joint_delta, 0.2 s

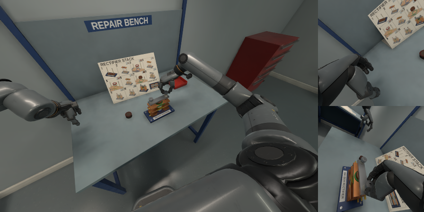R joints 41 61 -26 94 96 -76 -38, 605 -248 164, -2 4 -100, 38 92 3, 19, tips 16 29 124, 25 65 125, 6 63 124, -14 43 56. L joints 77 88 -78 112 -113 56 -120, 558 247 172, 1 -1 -100, -99 -13 -1, 53, tips 17 -11 123, 27 -81 125, 6 -81 124, -13 -40 66. Torso joints 689. Base. Head -20 47. Camera 125 -27 593, 64 -23 -73, -34 -94 0

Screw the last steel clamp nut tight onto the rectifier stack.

R498497498498497503497485t502516496i499490497m500494498r500500500 L500499500499500500500500t500500500i500499500m500499500r500500500 B500500500 E501500
